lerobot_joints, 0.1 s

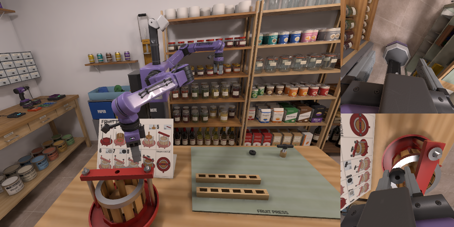R joints 111 42 -95 88 104 -99 -119, 69 -735 235, 1 1 -100, 35 -94 -1, 33. L joints 131 39 60 86 -24 -110 87, 541 216 371, 1 0 -100, 22 -98 1, 94. Torso joints 836. Base. Camera 274 -1226 625, -11 91 -40, 99 9 -7
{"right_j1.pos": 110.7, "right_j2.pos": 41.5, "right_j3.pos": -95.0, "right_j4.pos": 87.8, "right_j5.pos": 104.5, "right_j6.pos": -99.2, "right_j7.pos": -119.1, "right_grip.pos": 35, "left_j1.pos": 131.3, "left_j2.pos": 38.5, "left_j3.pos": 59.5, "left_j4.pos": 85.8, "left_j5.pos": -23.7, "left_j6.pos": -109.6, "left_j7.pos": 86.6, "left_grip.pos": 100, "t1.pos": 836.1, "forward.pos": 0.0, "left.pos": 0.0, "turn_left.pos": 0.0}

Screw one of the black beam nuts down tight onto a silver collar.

{"right_j1.pos": 115.2, "right_j2.pos": 50.8, "right_j3.pos": -101.9, "right_j4.pos": 79.3, "right_j5.pos": 105.6, "right_j6.pos": -103.3, "right_j7.pos": -128.5, "right_grip.pos": 1, "left_j1.pos": 131.3, "left_j2.pos": 38.6, "left_j3.pos": 59.5, "left_j4.pos": 85.8, "left_j5.pos": -23.7, "left_j6.pos": -109.6, "left_j7.pos": 86.6, "left_grip.pos": 100, "t1.pos": 836.1, "forward.pos": 0.0, "left.pos": 0.0, "turn_left.pos": 0.0}
